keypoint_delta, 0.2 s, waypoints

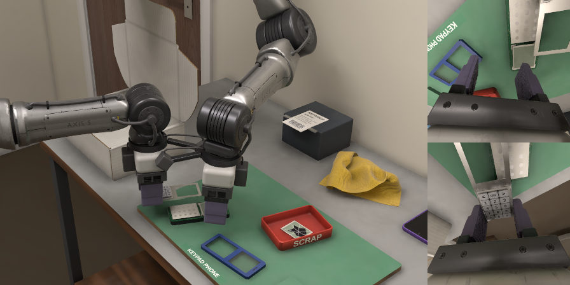R -120 621 890, -2 100 -1, 22 0 -98, 43. L 7 623 846, -6 100 -1, 11 1 99, 60. Base. Camera 680, 0 50 87, 100 0 0

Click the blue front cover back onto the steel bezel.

R531503484503499491498499510 L509500461529500496483500508 B500500500
